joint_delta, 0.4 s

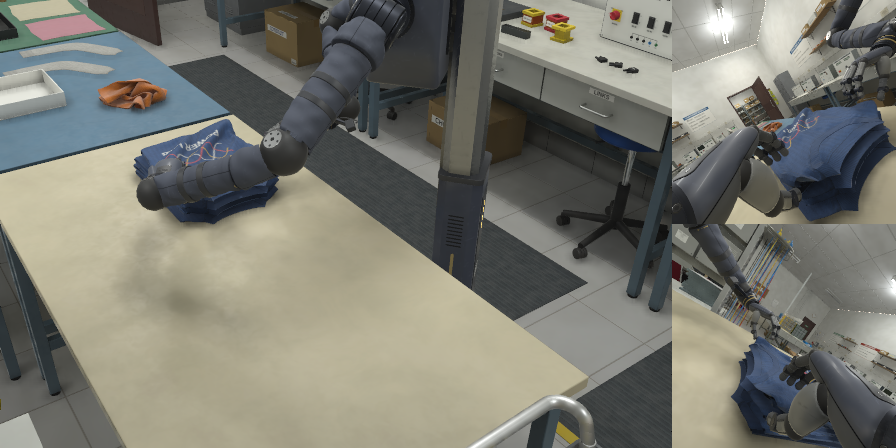R joints 56 18 -126 112 -40 -69 113, 352 88 900, 39 41 -82, 67 49 56, 47, tips 15 16 125, 21 78 125, 4 79 126, -13 79 122, -28 81 110. L joints 26 50 -38 58 139 -69 -99, 512 311 906, 11 -57 -82, -39 73 -56, 48, tips 15 -15 124, 21 -78 125, 4 -79 125, -12 -79 122, -28 -82 109. Torso joints 823. Base. Camera -311 1665 1783, 26 -80 -54, -95 -31 0

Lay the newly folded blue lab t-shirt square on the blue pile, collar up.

R472510548554565439440522t500489500i500512500m500511500r500511500l501510498 L484547501558495537545521t500511500i500490500m500489500r500490500l500490499 B500500500
